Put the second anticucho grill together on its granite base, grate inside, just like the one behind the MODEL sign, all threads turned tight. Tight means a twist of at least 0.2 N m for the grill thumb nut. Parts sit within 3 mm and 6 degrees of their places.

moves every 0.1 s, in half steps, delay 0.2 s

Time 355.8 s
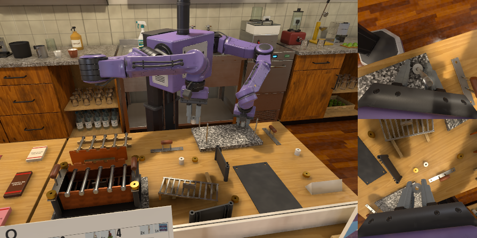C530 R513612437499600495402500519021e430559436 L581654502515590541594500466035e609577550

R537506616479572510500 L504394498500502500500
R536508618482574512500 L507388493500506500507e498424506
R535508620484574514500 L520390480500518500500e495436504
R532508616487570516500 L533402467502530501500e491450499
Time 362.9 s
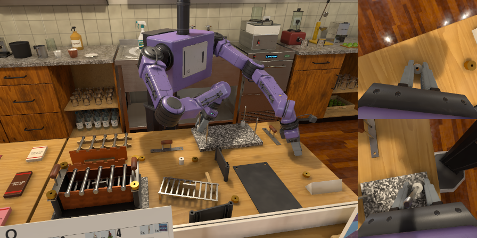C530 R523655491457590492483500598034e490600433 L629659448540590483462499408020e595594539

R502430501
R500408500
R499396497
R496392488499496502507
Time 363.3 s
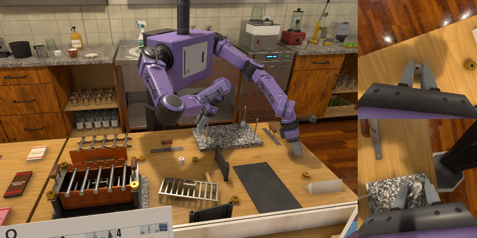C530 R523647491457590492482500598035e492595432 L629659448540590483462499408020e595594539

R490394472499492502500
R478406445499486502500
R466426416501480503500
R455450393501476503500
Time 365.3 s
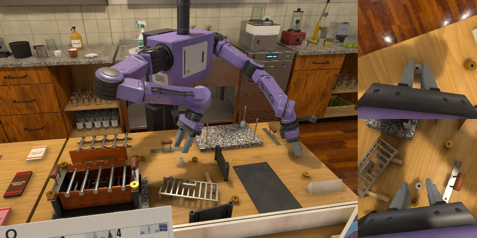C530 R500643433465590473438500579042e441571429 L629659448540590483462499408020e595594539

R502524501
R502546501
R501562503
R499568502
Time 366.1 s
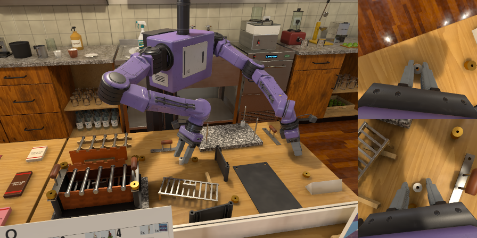C530 R500657434465590473438500579042e445575427 L629659448540590483462499408020e595594539

hold
hold
hold
R500500500500500500460
R500500500500500500460
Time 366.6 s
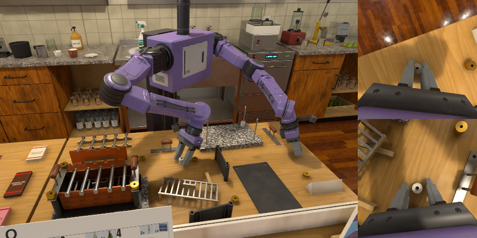C530 R500659434465590473438500579042e446576427 L629659448540590483462499408020e595594539

R500500500500500500460
hold
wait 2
R502484501501498498500 L498486506500498500500
R504468500502494497500 L494472513500494500500
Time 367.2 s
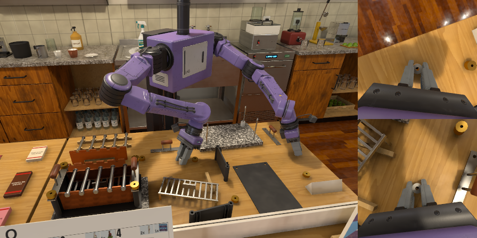C530 R500659433465590473438500579020e446576427 L629659448540590483462499408020e595594539

R511438498505480492500 L482448531500484500500e531496529
R517414496510466488500 L471432553500472500500e539494539
R523394494518452483500 L456420576500460500500e545492548
R528386494526442481500 L448416592502452501500e542488549
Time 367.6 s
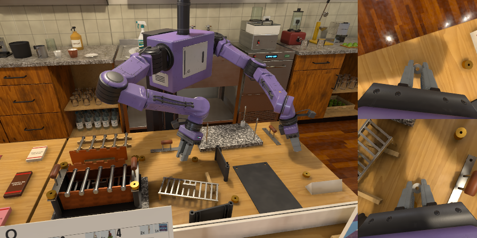C530 R502650433472592473430500572020e440573429 L627651453542590485469499405020e600594544

R530382493531436482500 L441418602502446501500e538484544
R532382495532434483500 L440418604503444502500
R529384495533436486500 L439424606504442500500
R525390497533440490500 L437428609504440500500
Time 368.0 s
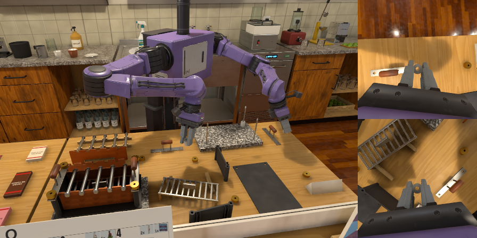C530 R507630432492598483409500542020e428571435 L616637470544590498499498400020e608591553

R520412499526452493500 L432438613503438502500
R514438500519466496500 L429448618503436502500e529392533
R507466500511480498500 L425460623503434502500e519394534
L423470627503432502500e512400534
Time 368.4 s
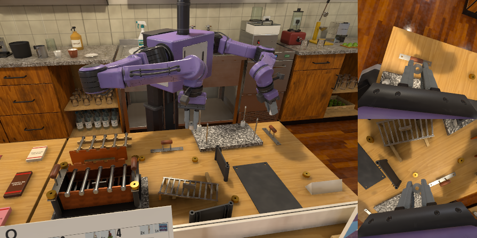C530 R511613432500600498401500512020e428569436 L604625489541590513535498406020e614575559

R502496501502498501500 L420480627503430502500e508410539
L419488626503430502500e506424542
L421494623503432502500e503436543
L426498614503436502500e502450542
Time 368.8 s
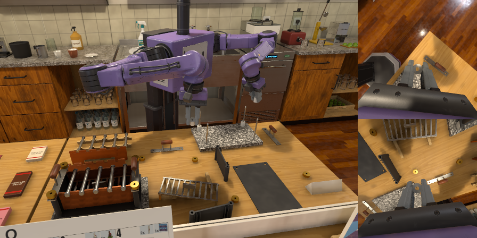C530 R511611432500600500400500508020e428568435 L591621511532590528569498428020e616560566

L439500591503448502500e502466534
L456500564502462501500
L476500534502478501500
hold
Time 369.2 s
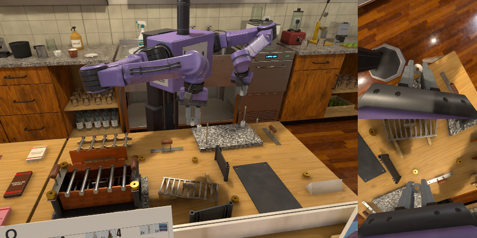C530 R511611432500600500400500508020e429568435 L580621527522590538587499451020e616554572

hold
hold
B501500499
L499500502 B506500491
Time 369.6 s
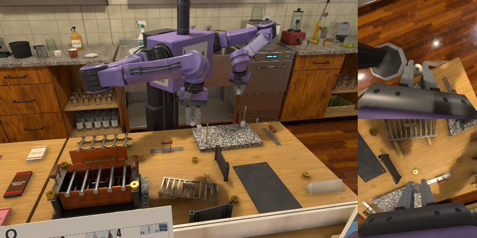C530 R512611432500600500400500508020e429568435 L578621530519590539591500458020e617552574

B514500477
R501502498 B524499457
R500504496 L504502493 B533498437
B539497424
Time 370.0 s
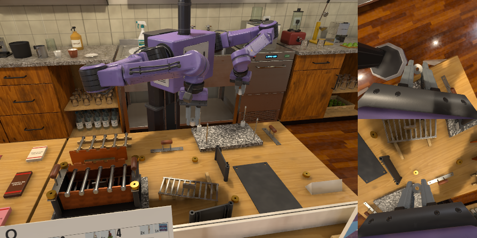C530 R510611428500600499401500512020e428568434 L581621524521590538589499454020e621552566

R496502495 L499500493 B543496418
L496498498500502500500 B545495417
B543495420
B539495429
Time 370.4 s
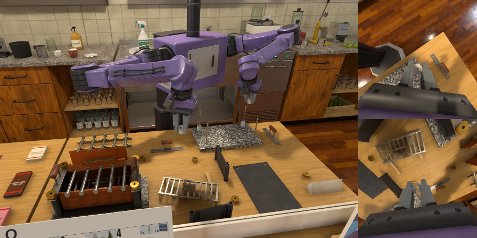C530 R499611416500600500404500529020e420569437 L585621498527590535579500439020e631552538

B533496442
R500498502 B525497459
B514497477
L501500506
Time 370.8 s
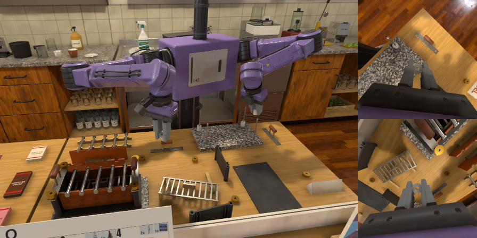C530 R483612406500600500412500547020e408569444 L584621469533590528565500424020e637552494

R503496507
R503498505
L502500500500498500500
R501502496
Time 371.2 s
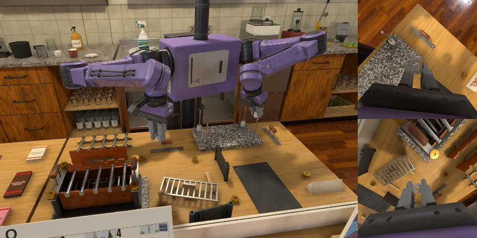C530 R482611407500600500413500549020e408569444 L584621468534590527564499423020e637552492

hold
L500498502
hold
hold
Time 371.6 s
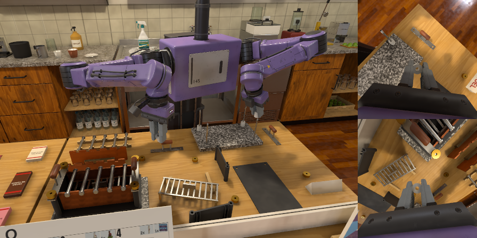C530 R482612406500600500413500549020e408568444 L584621468533590528565500424020e637552492

hold
hold
L503502505 B500500500
L508506511
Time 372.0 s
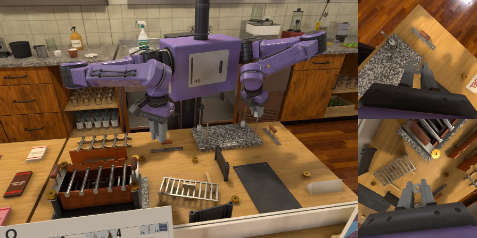C530 R482611406500600500413500548020e408569444 L584621468533590528565500424020e637552492

L515514518
L517518519502500500500
L514520516
L509520509
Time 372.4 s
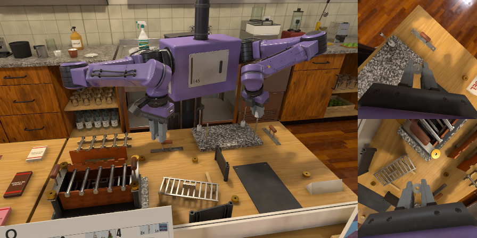C530 R482611406500600500413500548020e408569444 L586623470533590528565500424020e638553493

L503520505
L500520502
L500518500
L500516500
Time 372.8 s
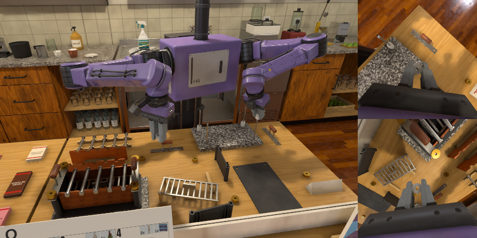C530 R482611406500600500413500548020e408569444 L587626472533590529565500424020e640555495

L500512500
L500510500e502514498
hold
hold
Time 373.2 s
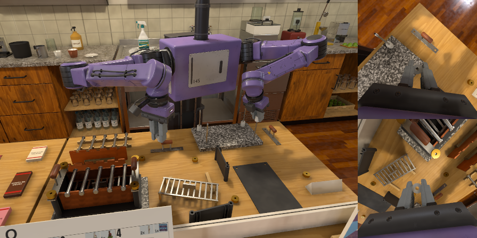C530 R482611406500600500413500548020e408568444 L587629472533590529565500424020e640557494

hold
hold
L500510500
L500524500
L500548502
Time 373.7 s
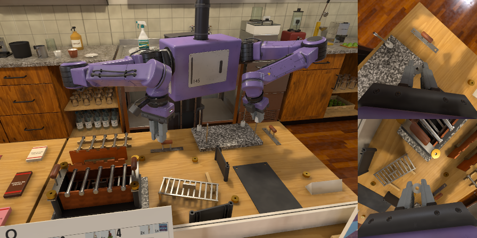C530 R482611406500600500413500548020e408568444 L587630472533590529565500424020e640558494

L500568500e499554490
L500582500
L500586500
L500578500
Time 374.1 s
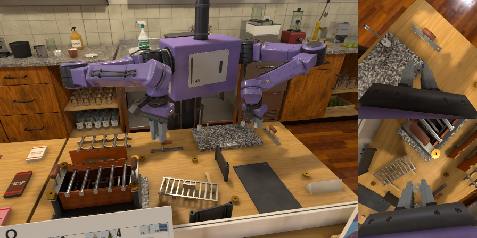C530 R482611406500600500413500548020e408569444 L587641472533590529565501424020e640566492

L500566502e496550497
L500544502
L500526502
L500512500
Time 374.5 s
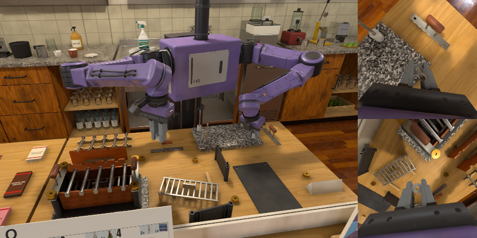C530 R482611406500600500413500548020e408569444 L587652472534590529565501424020e639573491

hold
hold
hold
R515500508498502502500 L500504500500500500515
R531500521493506503500 L500502500
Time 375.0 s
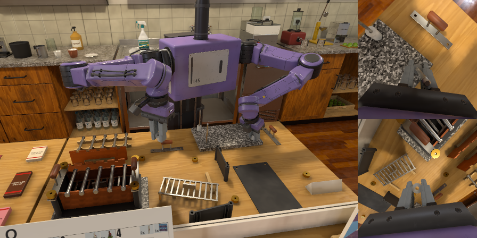C530 R482611406500600500413500548020e408568444 L587654472534590529565500424020e639576491

R564500536489510506500 L500488500
R592498548487514508500 L500468500
R616498551484516510500 L502440500e505462505
R628498551482516512500 L502416500e510442512
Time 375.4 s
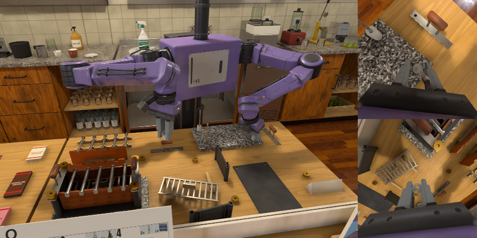C530 R489611410497600495415500552020e411567441 L587653472534590529565500424035e639576491

R627500559482516512500 L506398499500500502500e511430520
R617498572482518512500 L512390502498502502500e514422530
R598498593482518512500 L530388504495504505500e528432559
R577498612482518512500 L552394506490506511500e543450593
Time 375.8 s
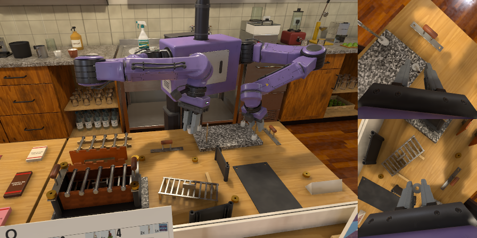C530 R513611421487598484421499562020e437556419 L588636471533590528564500423035e641563494

R558500630484516512500 L580406508487510518500e559482636
R545502636486516514500 L603420511482512524500
R541510635488516514500 L619438513482514528500
R542520625488516514500 L629454513480516529500
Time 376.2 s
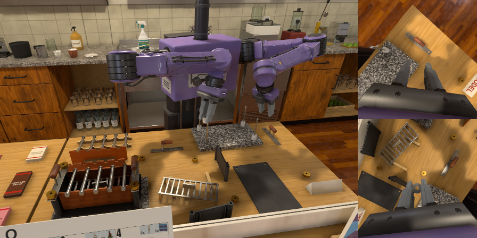C530 R525611443477594476428500570020e466551413 L600618472525595519560500420035e650558516

R540536601490514511500 L629470513480516529500
R534546572493510507500 L625482514482516528500
R521544539497506504500 L602490511485512522500
R510534518 L570494506490510515500
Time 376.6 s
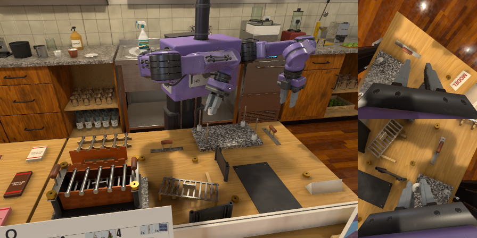C530 R531615460468590472434500575020e489553415 L620612474509599506553500415035e653564541

R501520504 L538498504495506507500
hold
L504500501
R500500500
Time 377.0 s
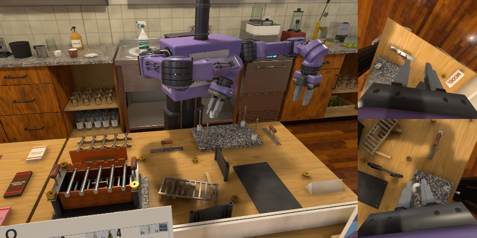C530 R533621464467590472435500576020e497558417 L632611476500600500548500412035e651569557

hold
hold
R495502495
R487506490
R480512485500500502500
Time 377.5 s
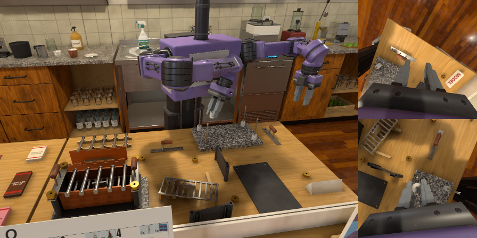C530 R533621464467590472435500576020e497558417 L632611476500600500548500412035e651569557

R477518480
R478522483
R486522488
R493520495498500500500
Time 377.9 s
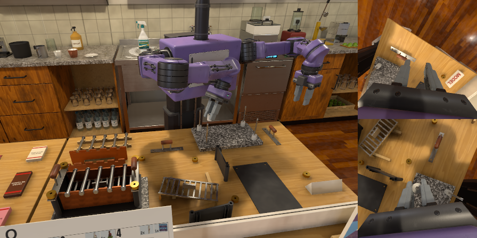C530 R530624461466590472435499576020e493559415 L632611476500600500548500412035e651569557

R498518498
R500518500
R500518500
R500516500
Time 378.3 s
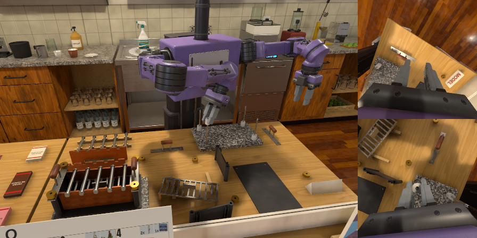C530 R529627460466589471435500576020e493560415 L632611476500600500548500412035e651569557

hold
R500504500
hold
hold
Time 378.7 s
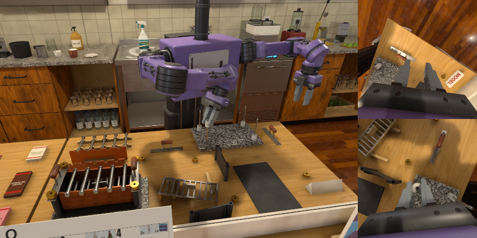C530 R529630460466589471435500576020e493562415 L632611476500600500548500412035e651569556

R498512500
R498526500
R500548500
R500568500
R500582500
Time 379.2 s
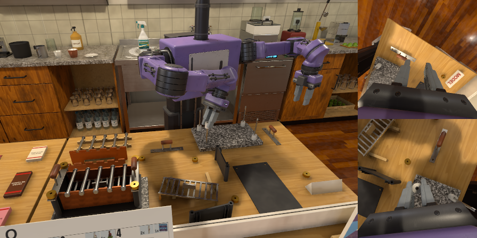C530 R529634460466589471435500576020e494565414 L632611476500600500548500412035e651569556

R498586502
R500578502
R500566500
R500544500
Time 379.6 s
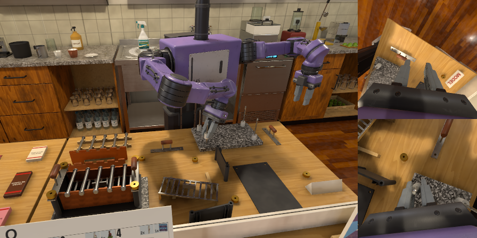C530 R529647460466589471435500576020e495572415 L632611476500600500548500412035e651569556

R500526500
hold
hold
hold
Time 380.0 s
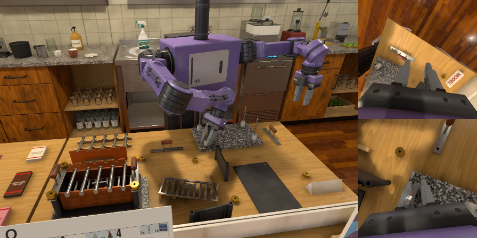C530 R529654460466589471435500576020e496577415 L632611476500600500548500412035e651569556

R500504500500500500515 L494506485500502500525
R500500500 L485512467500504500500
R500488500 L473526437500508500500
R500468500 L460536411500510500500
R500438500 L451544392500514500500e514492377
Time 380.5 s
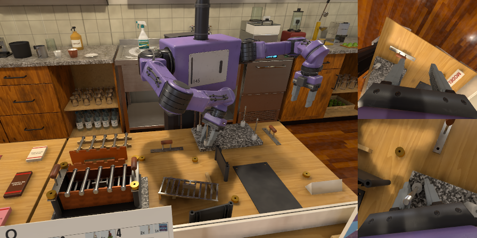C530 R529655460466589471435500576035e496577415 L630613472500600500547500412060e652568551

R500412498 L446546383498514500500e505498369
R501392496502500500500 L445548381498516502500e495510368
R503386490502502498525 L447548379498516502500
R511388469505508497500 L445548379498516502500
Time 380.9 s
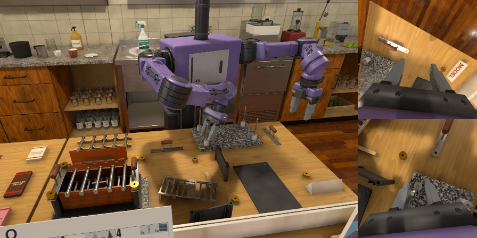C530 R529643460466590471435500576035e494569414 L622620454500600501540501408060e654567528

R520400444507514493500 L445548379498516500500
R533424412510520487500 L445548377496516499500
R543450389513526482500 L445550377496516499500e442530386
R551474370513530478500 L447552381496514499500e435536391
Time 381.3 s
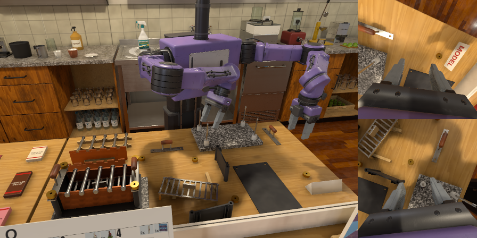C530 R531624454468592476439500580060e484559413 L613629432500600501530502405060e647569505

R555490362514532476500 L450552388498514500500e429538403
R555500358512532473500 L459554407498512500500e434538424
R555510360510532473500 L470554431
R554526364508532473500 L483548461496504499500
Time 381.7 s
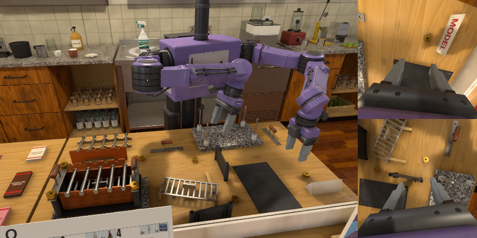C530 R539619434476596488453499588060e475560411 L605637414500600501523501403060e638574490

R553546372506530475500 L492534483
R545574387505526479500 L499518494
R536596408503520482500 L500508498
R523606437502514486500
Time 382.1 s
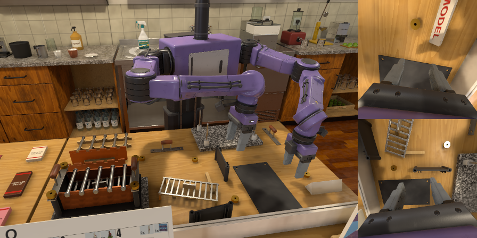C530 R550624408491600498473499596060e471569410 L601646405500600500519500402060e631579482

R516600462499510490500
R509576481
R505550493
R502524498
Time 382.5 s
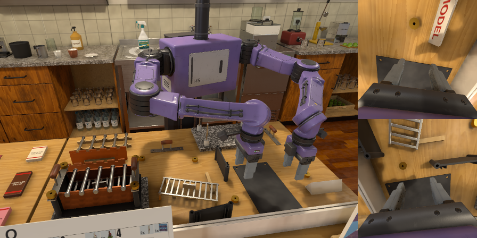C530 R554640397498600501481499598060e472578411 L601646404500600500519500402060e631579482

hold
hold
hold
R500510502 L500508500
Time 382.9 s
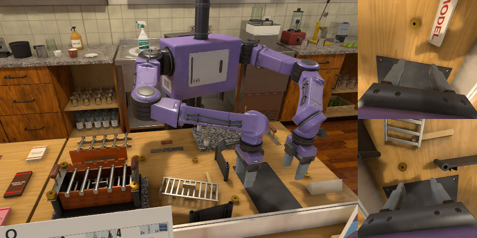C530 R555646396499600500482500598060e473581411 L601646405500600500519500402060e631579482

R500520502 L500518502
R500536502 L500536502502502500500
R502548502500500498500 L498548502
R502554502 L498554500
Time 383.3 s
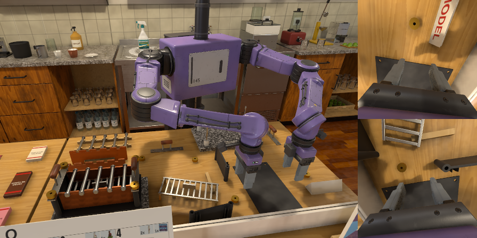C530 R554649396499600500482500598060e473582411 L601649405500600500519500402060e630580482

R500554502 L500554500e492534501
R500544500 L500546500e492528499
R500534500 L500534500e495522503
R502522500 L500520500
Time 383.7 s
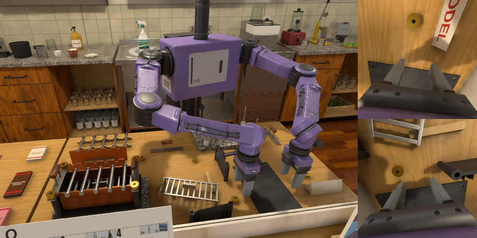C530 R555658396500600500482500598060e474586412 L600658405500600501518501402060e629584481

R500514500 L500514502
R502506500 L498506500
R504506501 L496506499
R508506501 L492504499500500502500
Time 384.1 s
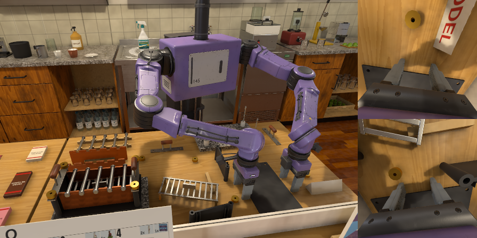C530 R555661396500600500482500598060e474589413 L601661405500600500518500402060e628587481

R512506502500500498500 L488504498
R516506502 L486504498499500504500
R516506502501500496500 L488504498
R516506504 L488504496
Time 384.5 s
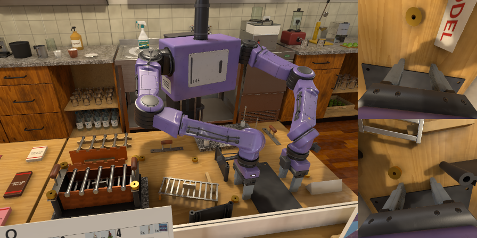C530 R556661396500600500482500598060e475589413 L599661405500600500518500402060e628587481

L486504496
hold
hold
hold
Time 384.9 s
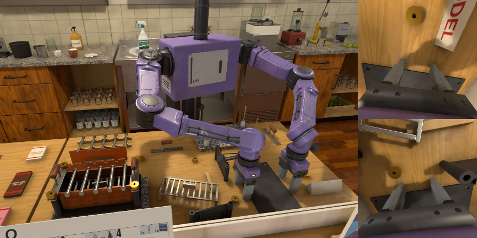C530 R556661396500600500482500598060e475589413 L599661405500600500518500402060e627586481

R516500504 L486500496
R518492505 L486492496
R518480505 L486478496499500506500
R516462504 L486462498
R511444506 L482444499
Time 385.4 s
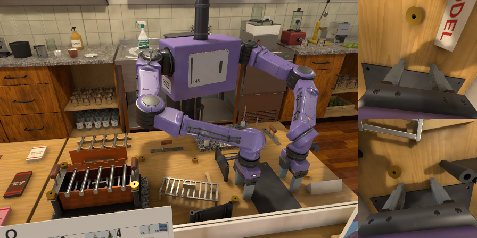C530 R556661396500600500482500598060e476589413 L600661404501600500518500402060e628586481

R511430506 L482432499e510474503
R511420506 L480422499e510472503
R511414506501496494500 L482418501499498506500
R509412505501492494500 L479414507499494506500
